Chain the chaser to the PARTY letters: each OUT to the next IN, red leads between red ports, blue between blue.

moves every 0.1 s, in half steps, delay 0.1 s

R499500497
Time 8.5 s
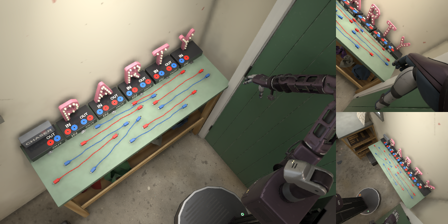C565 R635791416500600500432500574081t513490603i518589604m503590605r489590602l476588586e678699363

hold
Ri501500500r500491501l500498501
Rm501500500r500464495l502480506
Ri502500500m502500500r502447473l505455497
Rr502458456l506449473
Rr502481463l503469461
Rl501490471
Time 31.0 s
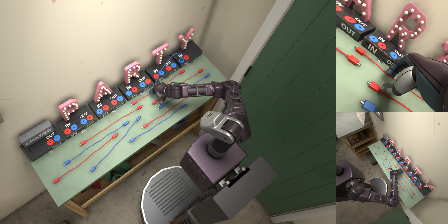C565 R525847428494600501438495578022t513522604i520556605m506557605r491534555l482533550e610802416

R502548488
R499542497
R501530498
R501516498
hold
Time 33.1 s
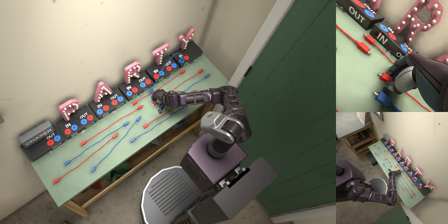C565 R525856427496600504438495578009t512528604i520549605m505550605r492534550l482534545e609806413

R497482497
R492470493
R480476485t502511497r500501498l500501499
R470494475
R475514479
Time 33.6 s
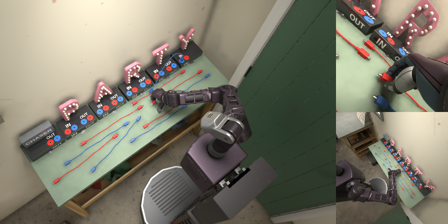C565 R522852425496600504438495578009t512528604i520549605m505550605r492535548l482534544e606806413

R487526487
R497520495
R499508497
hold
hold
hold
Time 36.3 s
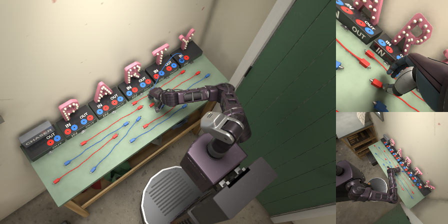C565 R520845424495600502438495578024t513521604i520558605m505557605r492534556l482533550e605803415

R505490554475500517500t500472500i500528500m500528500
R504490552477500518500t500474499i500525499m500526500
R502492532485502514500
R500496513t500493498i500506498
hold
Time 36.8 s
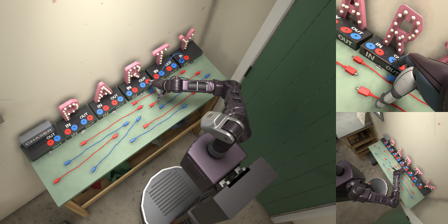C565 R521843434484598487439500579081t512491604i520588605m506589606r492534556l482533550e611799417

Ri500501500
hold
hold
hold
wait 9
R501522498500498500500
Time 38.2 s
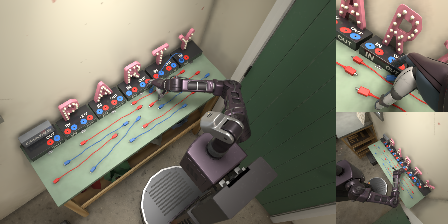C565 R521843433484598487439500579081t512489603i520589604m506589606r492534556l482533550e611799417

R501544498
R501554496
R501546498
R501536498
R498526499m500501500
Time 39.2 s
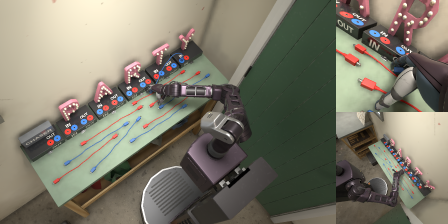C565 R521855433484598487438500578081t512489603i520589604m505589605r492534556l482533550e610804414

Rt500509502i500493501m500495500
Rt500517501i500486501m500488500
R498498499i500487500m500488500e499492504
R498498499t500511500i500489500m500488500
Rt500513500i500488500m500488500
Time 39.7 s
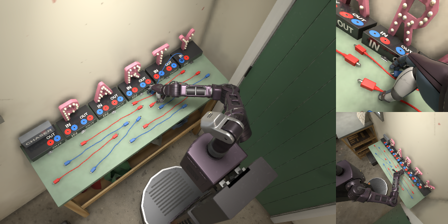C565 R521855433483598487438500578056t512506604i520574605m505576605r492534556l482533550e610803414

Rt500514500i500488500m500488500
R501500498t500513500i500488500m500488500
Rt500504500i500495500m500488500
Rt500503500i500495500m500495500
Rt500503500i500496500m500495500
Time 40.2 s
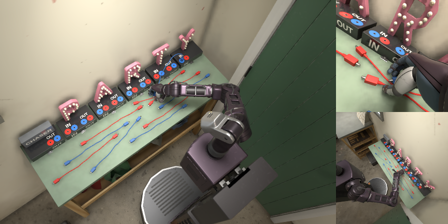C565 R521855433484598487438500578027t512520605i520559605m505559605r492534556l482533550e610803414

Rt500504499m500499499r500500499
Rt500502500m500497500r499500500
Rt500504499i500498499m500498499r500500499
Rt500499500i500499500m500501500r500500501
Rt500499500i500501500m501500500
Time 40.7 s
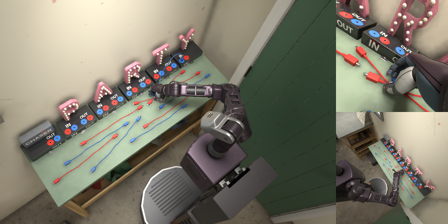C565 R521855433484598487438500578019t513524604i520555605m505557605r492534555l482533550e610803414

hold
R498500499i500501500m500499500
hold
R498498499r500500499
R498498499
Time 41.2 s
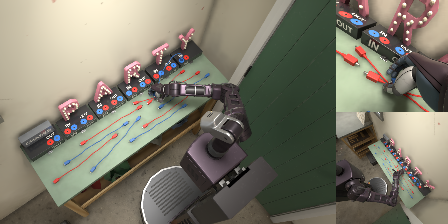C565 R521855434484598487438500578021t512523604i520556605m505556605r492534556l482533550e610803414

hold
hold
hold
hold
R498500499
hold
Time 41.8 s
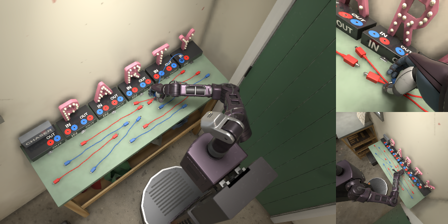C565 R521855434484598487438500578021t512523604i520556605m505556605r492534555l482533550e610803414

hold
hold
R498498499
hold
hold
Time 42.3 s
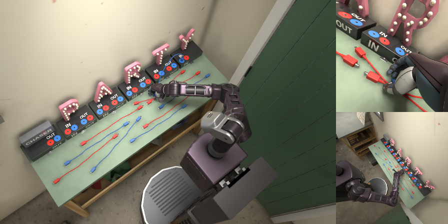C565 R521855434484598487438500578021t512522604i520556605m505556605r492534555l482533550e609803414

hold
hold
R498500499
hold
hold
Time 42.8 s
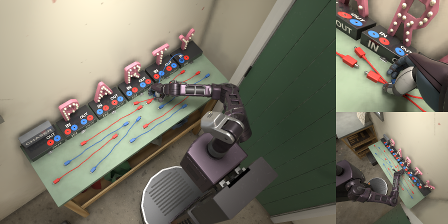C565 R520855434484598487438500578022t512522604i520556605m505556605r492534555l482533550e609803414

hold
hold
R501474503503490499500
R504452508505478497500
R505446510509468499500
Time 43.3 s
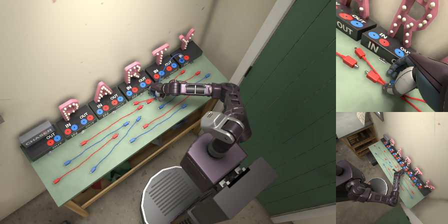C565 R521851435485598488433499574022t512522604i520556605m505556605r492534555l482533550e610801416

R507458511509462499500
R507470511509460499500
R508476513509460497500
R508482513511460499500
R508486513511462499500
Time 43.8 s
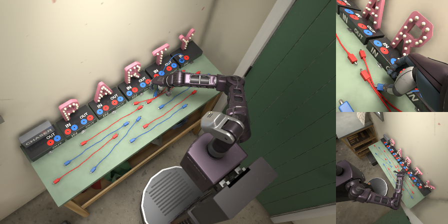C565 R523844438490599491413495549022t512522604i520556605m505556605r492534555l482533550e613792420

R509502511508466501500
R508520507506474500500
R503542503504484501500
R500554500
R497548497
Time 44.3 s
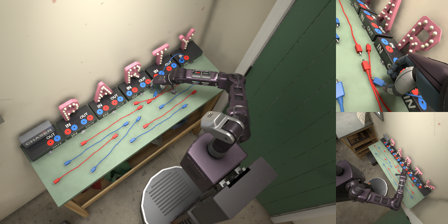C565 R524850441491599494405493531022t512522604i520556605m505556605r492534555l482533550e613792420

R499536497
R499518497
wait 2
R499500497
hold
Rt500504500i500495500m500496500
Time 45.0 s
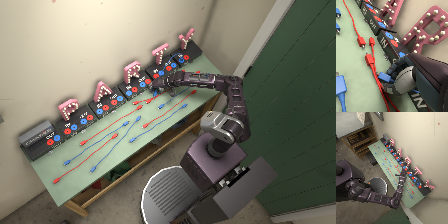C565 R524855441491599494405493531022t512522604i520556605m505556605r492534555l482533550e612794420

R501498496
Rt500504500i500495500m500496500
Rt500504500i500495500m500496500
Rt500504500i500499500m500496500
Rt500499500m500495500
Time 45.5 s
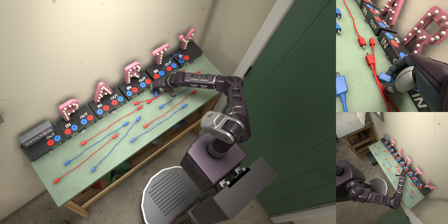C565 R524855440491599494405493531012t512527605i520551606m505550605r492534555l482533550e612794420

Ri500501499m500495500
Rm500495500
R503490499503500499500m500495500
R506474502508498501500t501505499i499498500m500499499
R513460506516494501500t501511497i499495499m500498498r500500498l500500498
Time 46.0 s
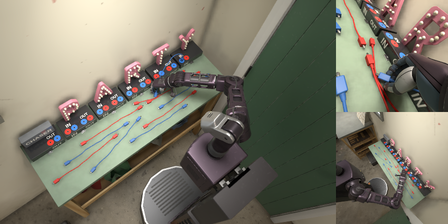C565 R525853441491600496405493531009t512526604i520552605m505543605r492534555l482533550e613794420

R523458507527490502500t501514496i499493498m500497497
R532462511535488503500i499493498r500500497l501500498
R537470510540486505500t502511497m499497499l501500498
R537478510540488507500t502510497r500500498
R537484510540488507500r500500498l500500498
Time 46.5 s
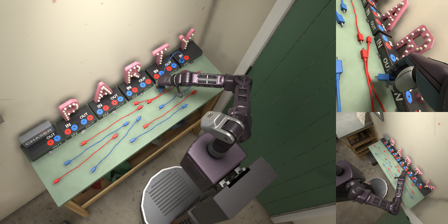C565 R532845444487596523403482518003t512531603i520552606m505542603r492534552l483533547e624790418

R538486512539490509500t502510497i499492498m500497499r500500498l500500498
R540488513539490511500
R540492513539490511500r500500498l500500498
R542492514539490511500t501511496i498490497m500497499l500501498
R539492515540492513500r500501498
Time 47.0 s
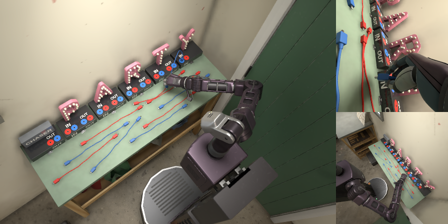C565 R542842449476583551404471502002t512531604i521552606m505541603r492533549l482533544e636791411

R540492519540490513500
R541492524538490512500t502512496m500497498l500501499
R541490528539488511500t502514495i498489497m500496498r499501499
R540492532537484508500t502512496i498490497m500497499
R539492536537480504500t502514495i498489496m500496498r500501499
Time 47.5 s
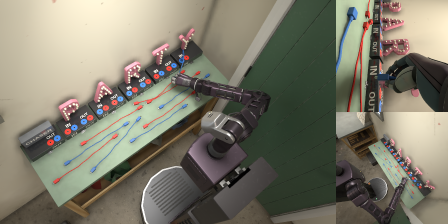C565 R551839456462560571408464482002t512531604i521552606m505540604r491535547l482535543e644799400

R533492540532476498500t501512496i498490497m500497499r500501499
R526490542530474493500
R516492547527472488500r500501500e484494522
R505494554525472487500m499497498e470498532
R493500561525472489500e450508538
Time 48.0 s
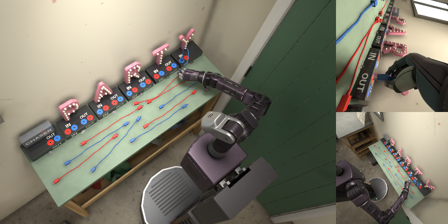C565 R557837467449544574414477454002t512531604i521551606m505540604r492536547l482535543e642799401

R479504565523474495500
R469508561519480500500
R467510550514488502500
R472508533508494502500
R485502514504498501500
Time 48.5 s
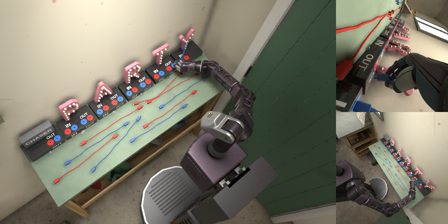C565 R550838481438534571422486439002t512531604i521551606m505540603r492536547l482535543e625804409

hold
hold
hold
hold
R514492477497500497500
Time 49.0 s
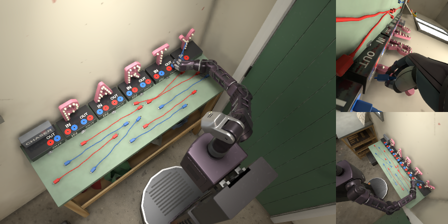C565 R550838481438534571422486439002t512531604i521551606m505540603r492536547l482535543e624804410

R525484456494502492500
R528478433484506484500
R519480424476508477500
R505486426470508475500t502514495m500496498
R496492436469510473500t502515494i497489496
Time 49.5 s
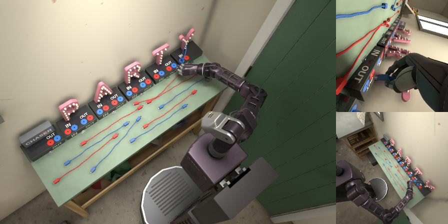C565 R555835467448552567418489445002t512531604i521551606m505540603r492536547l482535543e641791408

R489494444468510475500t502517494i497488496m499495498
R489496450466512476500t502518493m499494497
R487498451464512475500
R486500453464512475500i497487495
R481502456463512477500
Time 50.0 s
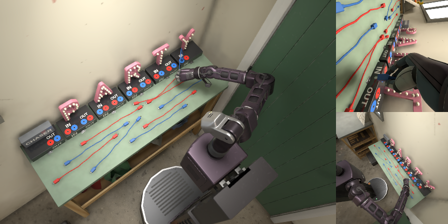C565 R553835454467578554411493455001t512532604i521551606m505539603r492536547l482535543e641774415

R480504460465512480500
R476504463465514480500t502515494i498488496m500496498
R475504467463514479500t502512496i498490497m500498499
R470506469463514479500
R469508473462514481500
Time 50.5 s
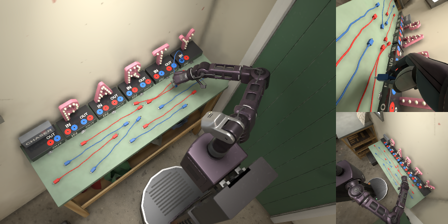C565 R548837445486594530406497467002t513531604i521552606m505539603r492536547l482535543e633773420

R468508477463514484500
R466510481463516486500
R463512484463516486500
R458512486463516486500
R457514490462514488500
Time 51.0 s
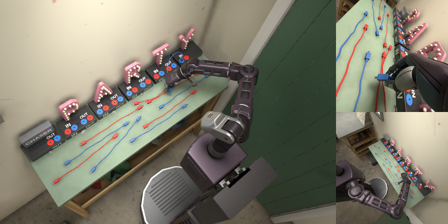C565 R540840440501600499402501480002t513531604i520552606m505539603r492536547l482535543e621777424

R456516492463514490500
R458520494463516490500
R458522494463516490500
R458526494463516492500
R462532494462516494500
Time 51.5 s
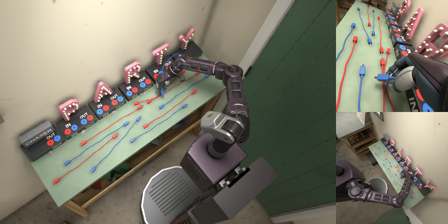C565 R530845438507594467400505492002t513531604i520552606m505539603r492536547l482535543e604783426

R466542495464518494500
R472548497468516494500
R482546496476512496500
R491536497484508499500t501514495i498488496m500497498
R499524497t502516494m500496498
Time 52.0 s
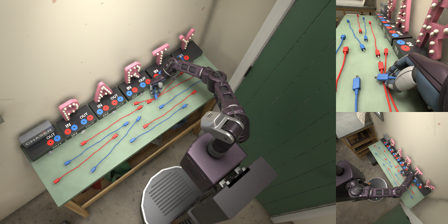C565 R524853437504584445400506502002t513531604i520552606m505539603r492536547l483534542e591791422

Rt502517493i498487495m499495497
Rt502518492i497486495
R499518502
Rt503518493
Rt503515494i498488496m501497498
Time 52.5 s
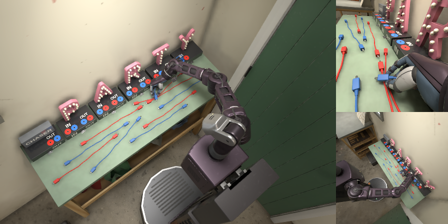C565 R524854436502585447400505503000t511532604i521551606m503538603r492536547l483534541e591792422

Rt502504498i499496498m502506501r500498502l499500503
Rt501492501i499504499m502517503r500499504l500499507
Rt501488501i499507499m500518502r500499505l500498506
Rt501488500i499507499m501515501r500499504l499499506
Rt500493500r500500502l499500505
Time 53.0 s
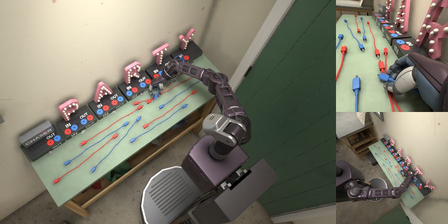C565 R524854436502585447400504504022t512522604i520558605m504556605r492534552l484532546e592792422

Rt500498500i500501500r499500502l498501505
Rl498501505
Rr500500502l498501505
hold
Rl498502504
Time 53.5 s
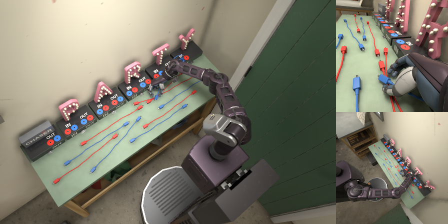C565 R525854436501585447400504504027t513520604i520559605m505559605r492535555l483531549e592792422

Rr500499501
Rl498503504
R495512503t500498500i500502500m500502500l498503504
R496490501494498498500
R498466499499500504500
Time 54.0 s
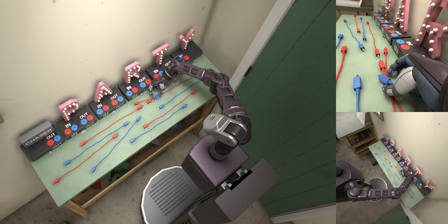C565 R525854436501585447400504505029t512518604i520560605m505560605r492534556l482533552e594792422

R504450495508506513500l498502502
R514448483517512520500
R520456477524516525500l501499498
R518466477525518525500
R514476482525520525500l502499497
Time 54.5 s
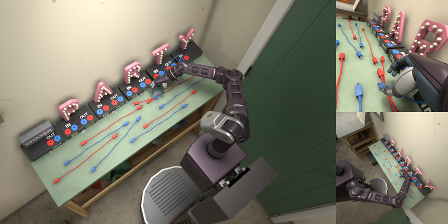C565 R527844434482591462402487514030t512518604i520561605m505561605r492534556l481534552e613786423

R514482482525522525500l501499498
R514484483526522523500
R509486478525522521500
R495488471517514518500e501440521
R493490477510508514500e466416533
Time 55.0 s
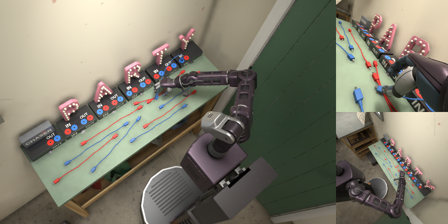C565 R529841431461591485410465526031t512518604i520561605m505561605r492534556l482533550e624779422

R504494495507508504500e463414530
R513498506508512501500
R512498502508510501500
R508498496508508502500
R504498493508506502500
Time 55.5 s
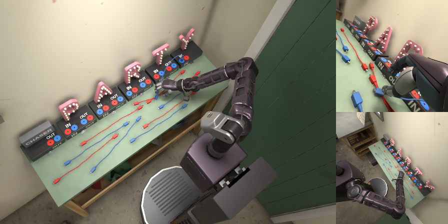C565 R530839431456590494413460530031t512518604i520561605m505561605r492534556l482533550e619766427

R501498492507508504500
R501494490511516506500e500500500
R504490489515526505500e505508497
R502490492513534498500e500506500
R501494498507538492500e486502504
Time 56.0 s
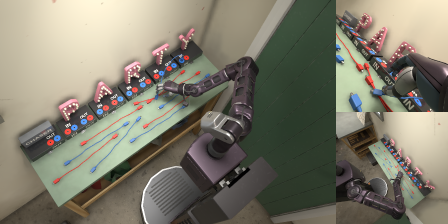C565 R531838430454588509421454540031t512518604i520561605m505561605r492534556l482533550e619766427

R494498504495534484500e477494507
R491500510484528478500e475490506
R486502512474524477500e475488506
R487504515470522477500e477490505
R487506515469522479500e477492505
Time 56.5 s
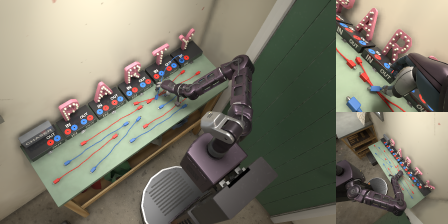C565 R529838432471596506427474563031t512518604i520561605m505561605r492534556l482533550e613764428

R487508515468522481500e477492505
R487516513470522484500e469498505
R490524511473524485500e463500505
R493520508484516491500
R497510503493508496500
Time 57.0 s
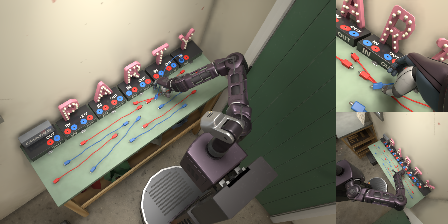C565 R527843435483598488437499578031t512518604i520561605m505561605r492534556l482533550e605763429

hold
hold
hold
R499496496509488503500t500505500i500496500m500496500
R499496496519478506500
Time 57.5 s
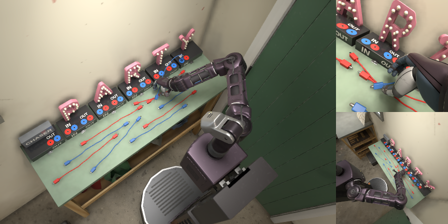C565 R527843435483598488436498577029t512519604i520560605m505560605r492534556l482533550e606763429

R501496496526472511500t500501500i499500500m500501500
R502496494526470511500t501505499i500498500m500498500r500500499l501500499
R504496495525470513500t500499500i500501500m500500501r500501500l501500500
R502496494525470514500t501507498i500496499m500496499r500500499l500500499
R503498497522472518500t501513497i499493499m500494498r500500498l500500498
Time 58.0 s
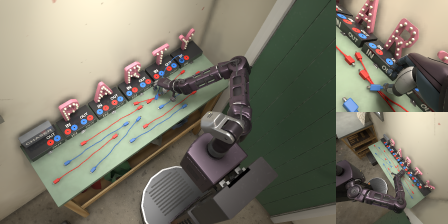C565 R527842435475597504421477556021t513524604i520557605m505557605r492534555l482533550e613769428

R503496497522472518500t501517495i499491498m500492497
R506498496521472520500t499494502i500502501m500502501r500500501l500500501
R506502494519472519500i501505501m500504502
R513518494515476518500
R515534494512482514500
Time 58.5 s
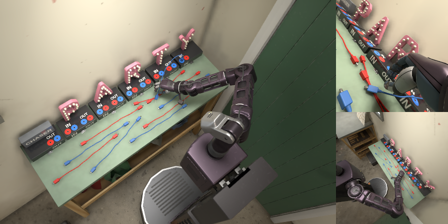C565 R528842435459590512416457532019t512524604i520556605m505556605r492534555l482533550e623778423

R508550496e514554477
R493552502
R482544503
R485532501
R492516499
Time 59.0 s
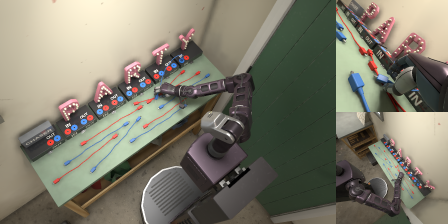C565 R527853435455588512416453527021t512522605i520556605m505556605r492534555l482533550e622789419

hold
hold
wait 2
R498498499
R496498499
hold
